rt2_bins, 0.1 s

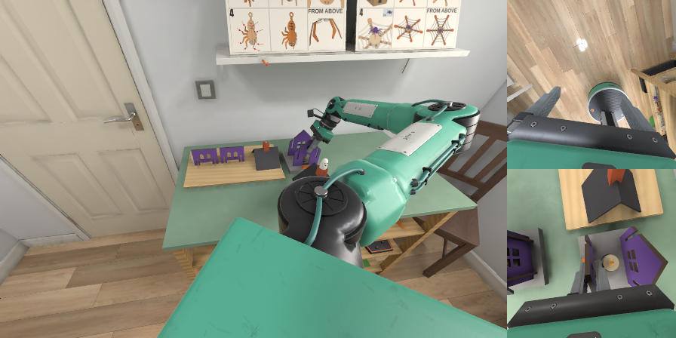R 171 -827 117, 35 24 -91, 56 -83 0, 14. L 598 343 321, 0 0 -100, 0 -100 0, 110. Base. Head -64 41. Camera 89 -77 620, 33 -68 -66, -90 -44 0

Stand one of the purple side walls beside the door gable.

0 124 126 137 128 128 128 193 128 128 128 128 128 128 0 128 128 128 128 128
